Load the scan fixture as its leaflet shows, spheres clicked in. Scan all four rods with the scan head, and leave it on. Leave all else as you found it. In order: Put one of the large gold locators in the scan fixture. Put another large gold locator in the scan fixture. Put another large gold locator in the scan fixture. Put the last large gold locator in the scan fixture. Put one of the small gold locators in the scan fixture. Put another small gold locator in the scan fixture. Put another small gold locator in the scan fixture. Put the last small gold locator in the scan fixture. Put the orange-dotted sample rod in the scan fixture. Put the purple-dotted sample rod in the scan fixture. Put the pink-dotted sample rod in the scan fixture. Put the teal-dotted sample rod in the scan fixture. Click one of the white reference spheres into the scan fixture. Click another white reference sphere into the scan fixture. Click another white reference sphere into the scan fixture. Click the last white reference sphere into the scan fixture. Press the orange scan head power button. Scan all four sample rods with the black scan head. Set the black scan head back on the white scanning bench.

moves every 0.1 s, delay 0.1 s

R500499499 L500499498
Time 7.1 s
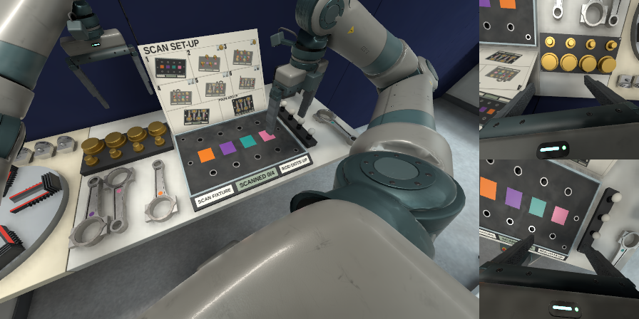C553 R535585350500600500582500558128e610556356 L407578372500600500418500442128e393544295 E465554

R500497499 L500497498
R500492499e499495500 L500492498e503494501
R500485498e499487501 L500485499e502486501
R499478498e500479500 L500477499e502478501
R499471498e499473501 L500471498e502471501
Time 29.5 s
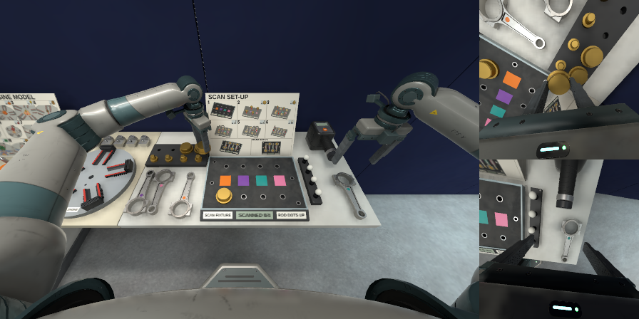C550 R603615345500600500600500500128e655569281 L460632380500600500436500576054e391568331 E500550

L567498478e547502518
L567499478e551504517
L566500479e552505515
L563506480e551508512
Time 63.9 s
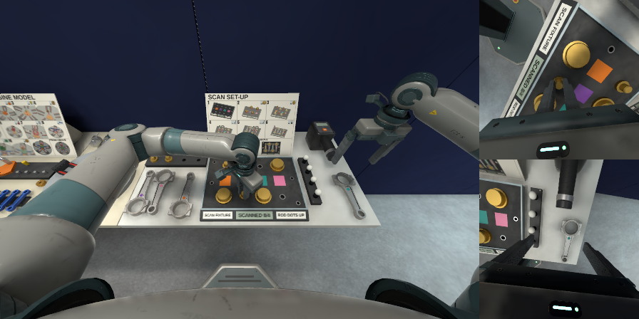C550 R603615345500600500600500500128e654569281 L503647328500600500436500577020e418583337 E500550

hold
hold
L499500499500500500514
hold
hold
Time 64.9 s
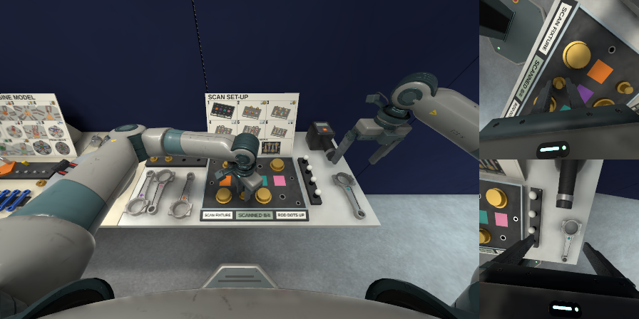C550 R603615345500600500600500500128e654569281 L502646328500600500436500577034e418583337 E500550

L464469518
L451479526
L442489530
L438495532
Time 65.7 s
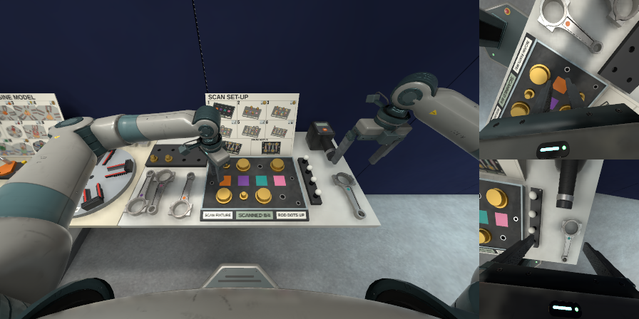C550 R603615345500600500600500500128e655569281 L474635344500600500436500577034e390573330 E500550

L436499534
L436499534
L436499533
L436499533
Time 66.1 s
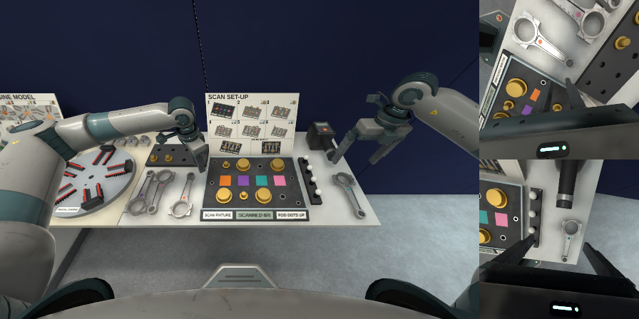C550 R603614345500600500600500500128e655569281 L454635355500600500436500577034e376569322 E500550

L436499533
L436499534e476491480
L437500533
L439501532
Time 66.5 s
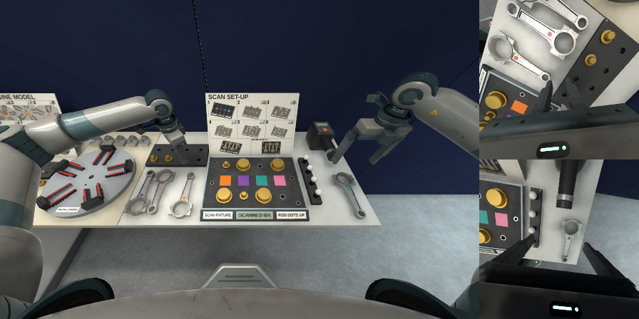C550 R603614345500600500600500500128e655569281 L434635366500600500436501577034e366567314 E500550

L447505528
L459510522
L472512514
L485509507
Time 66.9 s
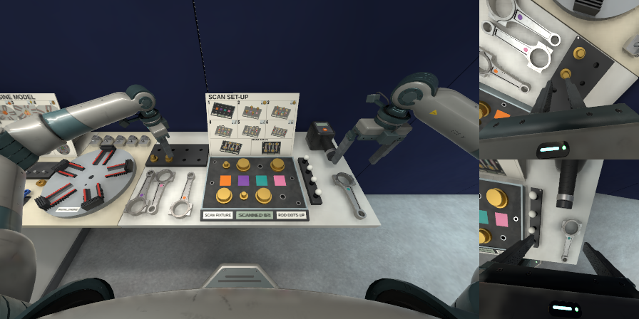C550 R603615345500600500600500500128e655569281 L416636376500600499436501577034e362566310 E500550

hold
hold
L500500499
hold
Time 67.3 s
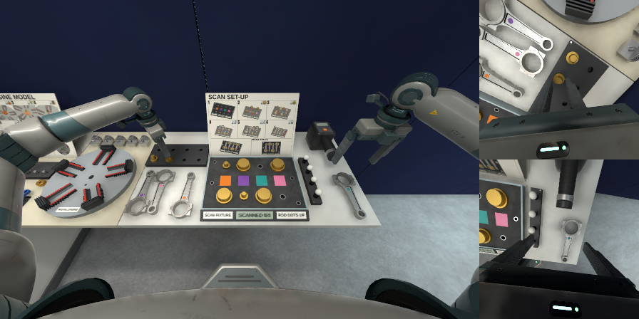C550 R603615345500600500600500500128e655569281 L413639378500600500436500577034e361567309 E500550

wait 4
L501499499
hold
hold
L500505499
L500511499
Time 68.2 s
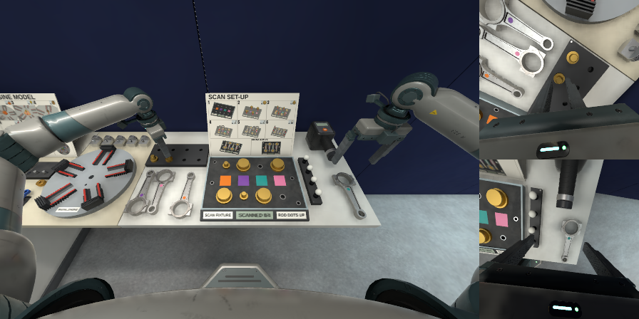C550 R603615345500600500600500500128e655569281 L413639378500600500436500577034e362567309 E500550

L500517498
L500518499
L500517499
L500513499
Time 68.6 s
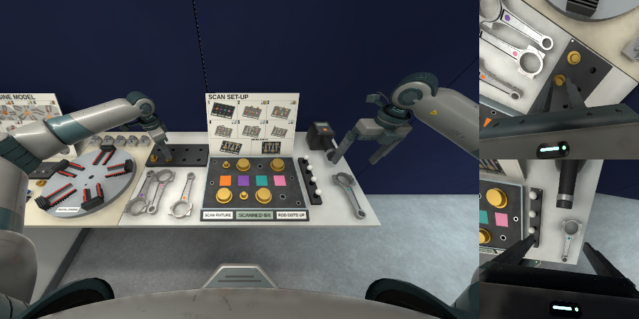C550 R603615345500600500600500500128e655569281 L413644377500600500436500577034e362569309 E500550

L500509499
hold
hold
L499499499500500499466
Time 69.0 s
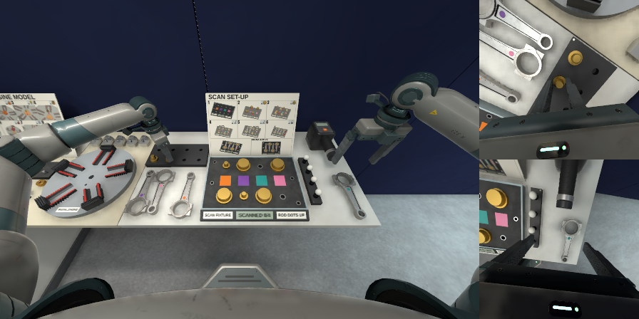C550 R603615345500600500600500500128e655569281 L413647377500600500436500577034e362571309 E500550

hold
hold
hold
L500497499
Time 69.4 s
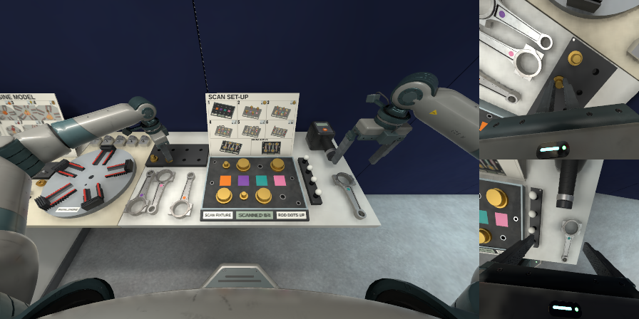C550 R603615345500600500600500500128e655569281 L413647377501600500436500577020e362571309 E500550

L500487499
L502474499e500487503
L510461498e503480508
L522455497e508479513
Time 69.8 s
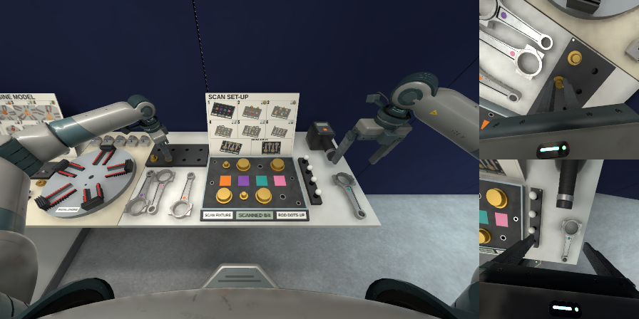C550 R603615345500600500600500500128e655569281 L413644377501600500436500577020e362570309 E500550

L541463495e517486520
L556476494
L567489493
L572496492
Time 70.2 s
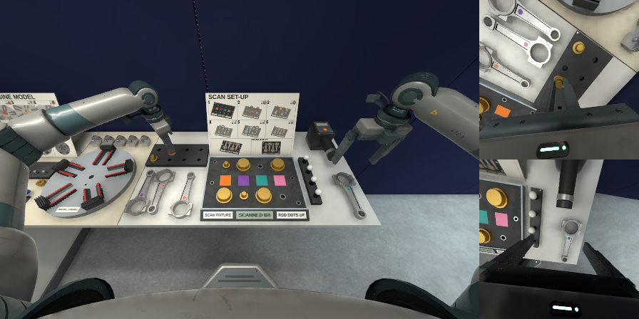C550 R603614345500600500600500500128e655569281 L423632377500600500436500577020e365564314 E500550

L574498492500500500500
L574499491
L574499492
L573499492e552505530
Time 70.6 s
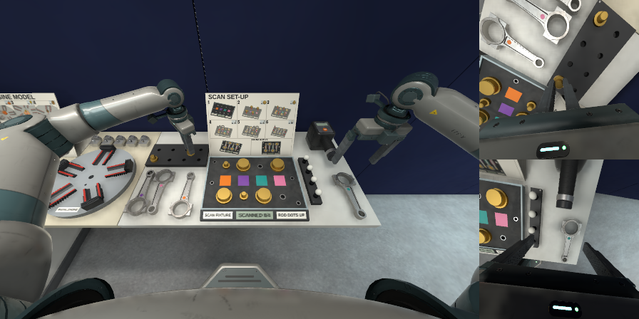C550 R603614345500600500600500500128e655569281 L447632374500600500436500577020e378566324 E500550

L573499492e555502529
L573499492
L573499492
L573499492
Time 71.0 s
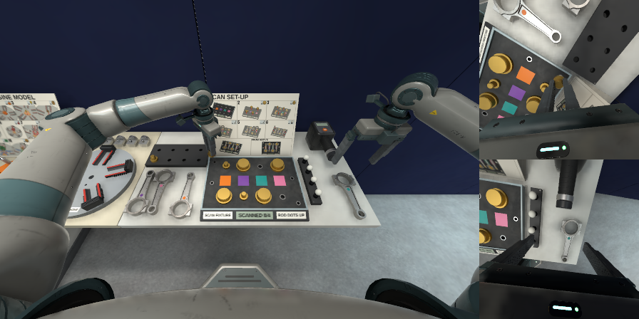C550 R603615345500600500600500500128e655569281 L470632372500600500436500577020e395567333 E500550

L573499492
L573499491
L573499491e568500514
L572500492e567500510
